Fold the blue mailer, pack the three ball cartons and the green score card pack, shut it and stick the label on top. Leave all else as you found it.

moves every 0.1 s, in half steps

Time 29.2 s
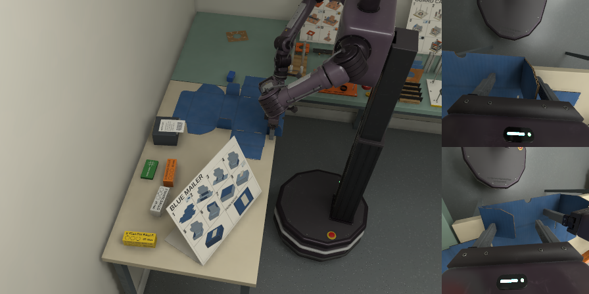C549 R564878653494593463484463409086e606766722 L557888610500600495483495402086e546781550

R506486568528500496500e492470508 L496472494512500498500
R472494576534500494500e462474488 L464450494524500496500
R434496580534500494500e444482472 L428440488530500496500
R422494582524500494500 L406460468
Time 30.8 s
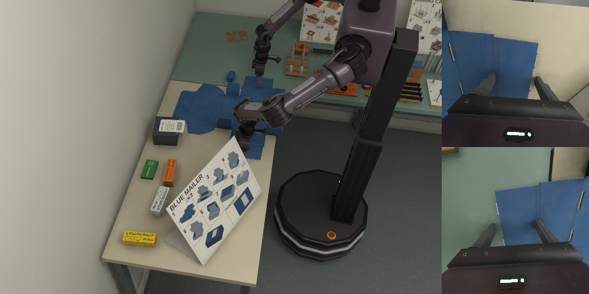C549 R545889704499600496483496402086e596764716 L523889580500600504483504402086e545770525

R500502484 L506504514
R496500472 L508502526
R496498472 L508500526
R498498484500500500500 L506500516
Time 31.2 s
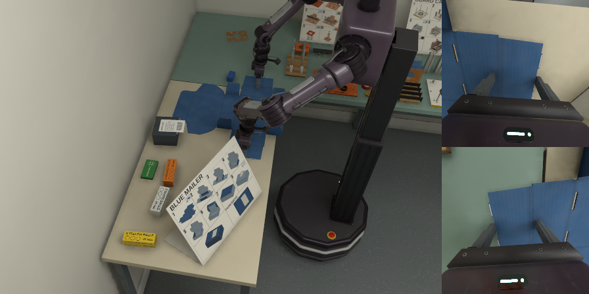C549 R545889701499600497483497402087e595764715 L524889583500600503483503402087e545771527

R500494488504500500500 L504496512498500500500
R500488488508500498500 L504490512492500502500
R498480486506500498500 L504482514492500502500
R498472482e490482500 L506474516
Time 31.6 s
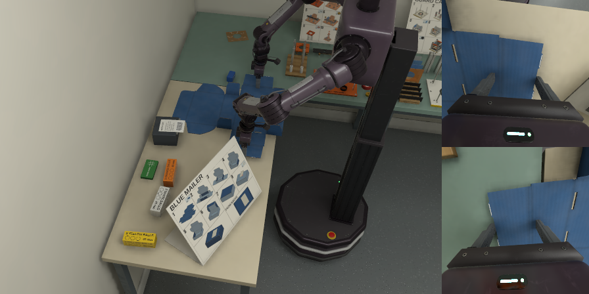C549 R544886701501600503482504402088e594763715 L524887583499600496483496402088e544771530

R498464478492500502500 L506464520508500498500
R498458472484498504500 L506456526518500498500e498476476
R496452464478498504500 L508450534524500498500
R494452460476500504500 L510450540526502496500
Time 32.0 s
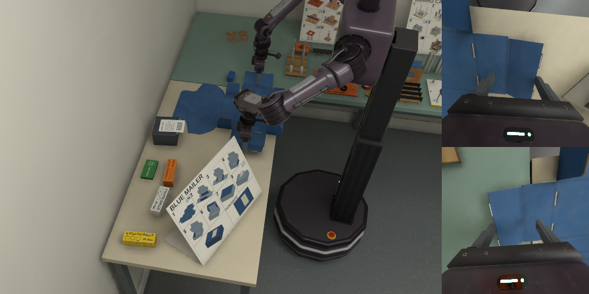C549 R544877697499600494483494402088e597758719 L524877586501600506483506402089e544766524

R496464464476500504500 L508462536524502496500
R496480472480498504500 L508478528520502496500
R498492480484498504500 L506490522516500496500
R500498492486500502500 L504498510
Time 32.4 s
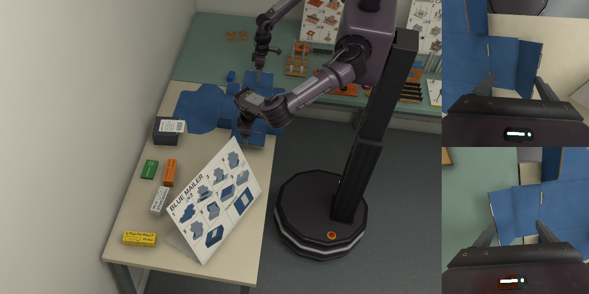C549 R543872694497599484483484403087e600755722 L525873589503599516483516403087e545764519

R506512526482500502500 L498516476
R512530558476500504500 L492536444
R512548550474500506500 L494558452
R508556524476500506500 L500566478e502526516
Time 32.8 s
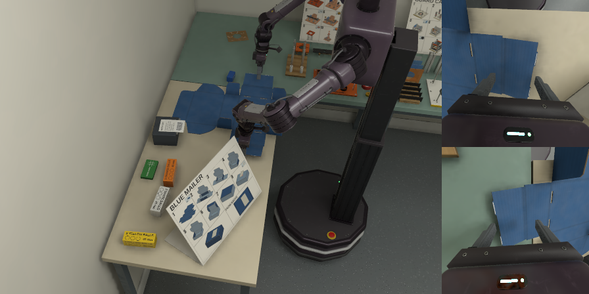C549 R545881703495594468484467407086e604760723 L524883581504598518483519403086e548766516

R504538506484500504500 L502544492
hold
R500498498
R504498498 L504498498
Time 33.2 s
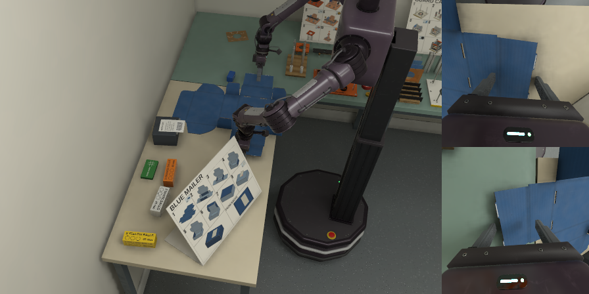C549 R545884704494593463484462409086e603764721 L523886580503598519483519403086e548768518

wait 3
L502500498
hold
hold
L502498498
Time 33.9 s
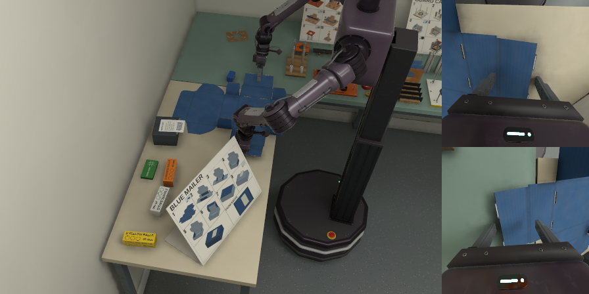C549 R545884704494593463484463409086e603764721 L524886580503598518483519403086e548768517

hold
R500498492 L502498508502500500500
R496496482 L506496524
R496480474496500500500e492488500 L508480532506500500500
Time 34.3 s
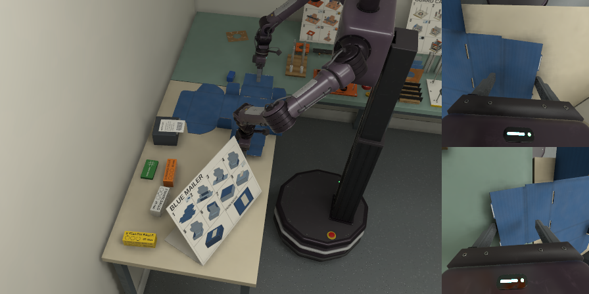C549 R544883701494593463484462409086e603764721 L524886584503598520483520403086e548769518

R498452474492498502500 L508450528516500498500
R498448468506498500500 L508440530
R498468462534500494500 L508456532494500500500
R496486468540500492460 L508478528486500502460
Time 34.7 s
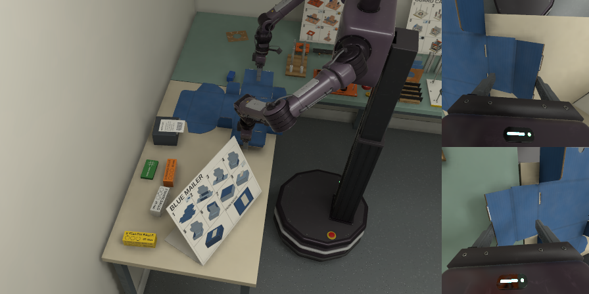C549 R544875695496597476484476404086e603758723 L526876589504598521484521404087e547766516

R496496484522500496460 L502492518492500502460
R500500496506500500460 L502500506498500500460
L502498504502502500460
R502498496498500500460 L504498504502502500460
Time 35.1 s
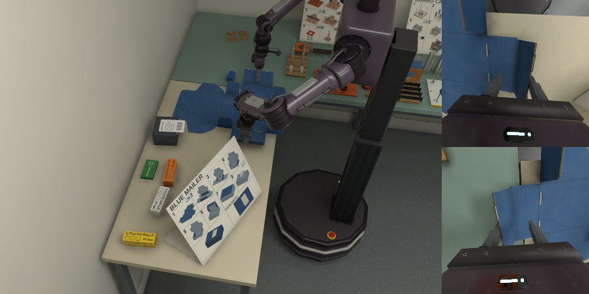C549 R543875695497598482483482403058e601757722 L525875590503598519484519403055e546766519

R502500496498500500460 L504498502500500500460
R502500496500500500460 L504500502500500500460
R502500498500500500460
R502500498500500500460
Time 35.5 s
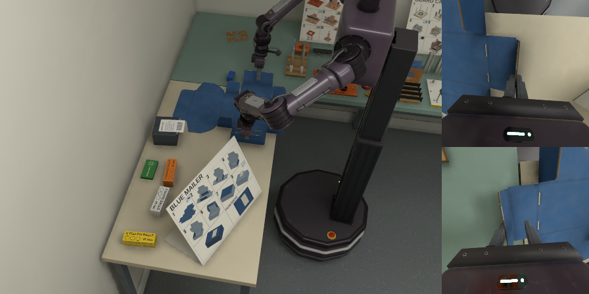C549 R543875695497598482483481403040e601757722 L525875590503598518484519403003e546766519

R502500498500500500460
hold
hold
R500498492
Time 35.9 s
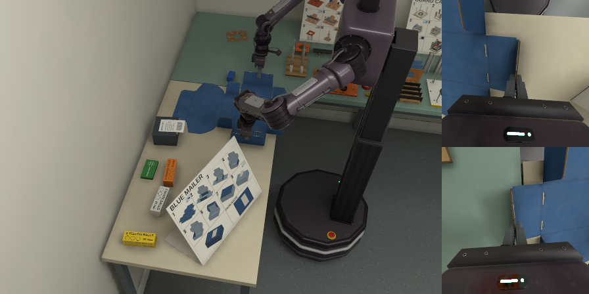C549 R544875696497599484483483403003e601757722 L525875590503599517484517403002e546766519

hold
R498490486500500500500 L504490510500500500500
R498476484510500498500 L504476510490500502500e482488528
R498462480514500498500 L504462514486502502500
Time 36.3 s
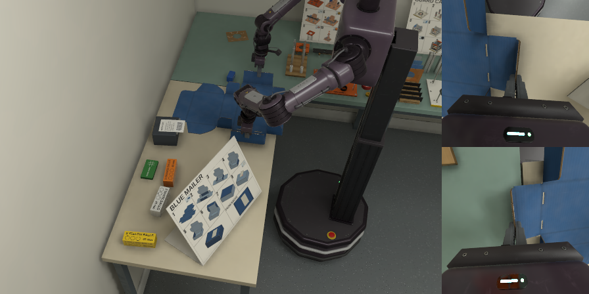C549 R543872695499600491483491402002e599755722 L525872591502600510484510402002e544764522

R498454478512500498500 L504454520488502502500
R496452474 L508452526
R496452466500500500500e486478496 L510452534
R500472478496500500500 L506474518
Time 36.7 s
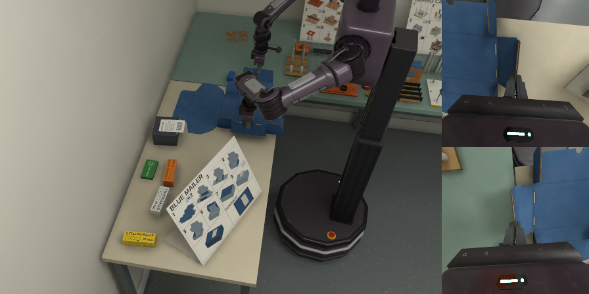C549 R542862689499600495483495401002e597751721 L526862596501600505484505401002e541762526

R502508508490500502500 L500510488508502498500
R506536530484502502500 L498536470518500498500
R506542530478502504500 L498542468524500496500
R506532518480500504538 L498532478520502496538
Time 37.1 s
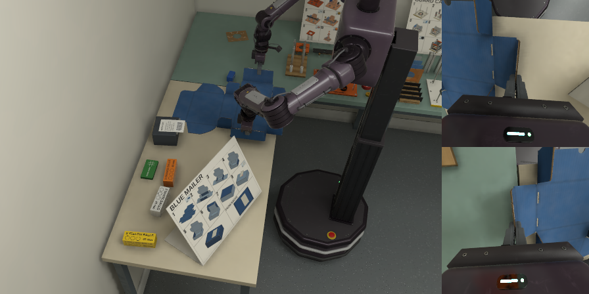C549 R543869695497598482484482403002e601753724 L525870590503598518484519403002e545763518

R504514506490500502500 L500514492510500498500
hold
hold
L502500500
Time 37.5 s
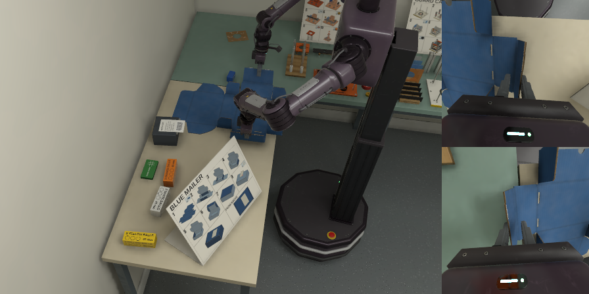C549 R543870695497598480484479403032e602754724 L525870590504598521484521404029e547764516

hold
hold
hold
R504490508500500500540 L502490490498500500540
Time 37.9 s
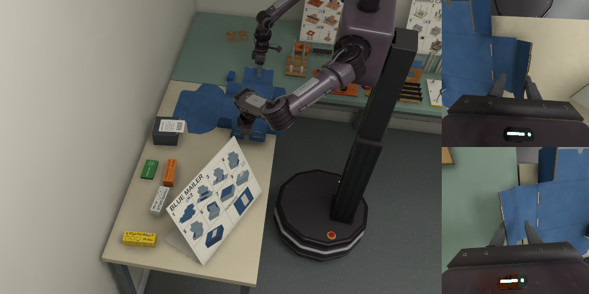C549 R543870695497598480484479403040e602754724 L525870590504598521484521404040e547764516

R506472522502500500540 L498472476498500500540
R506454520508500500540 L498454478492500502540e496472490
R502442504516500498540 L502442494484500504540e482472514
R510450470518490498540 L502452534484516506520e466484550
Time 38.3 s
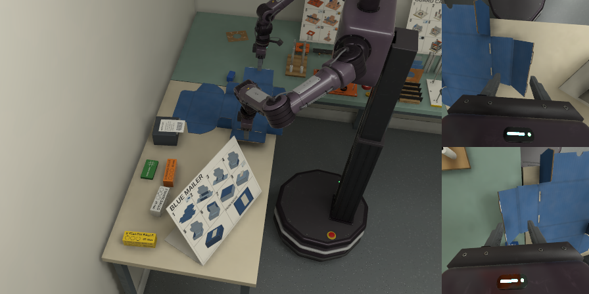C549 R544861698497599486484486402052e605749726 L525862587502599514484515402064e546758514

R526476428512468500534 L500476584494546506500
R540496404506454502500 L498494610500564506500
R544500398504450504500e470500482 L496500608502568508500
R548502396504446504500e462500476 L496504592504570508500
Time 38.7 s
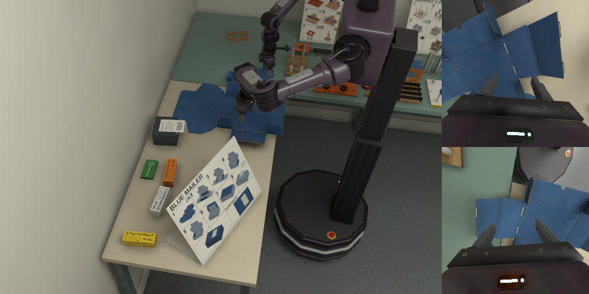C549 R552859677499600493519493402086e600748724 L524859610502599512438511422070e538759533

R550504394504442504500e456506470 L496510578504570510500
R554512394504436504500e450510462 L496522564504568510500
R554522396502432504500 L494536558504570510500
R542530400502430502500 L490548556504570510500
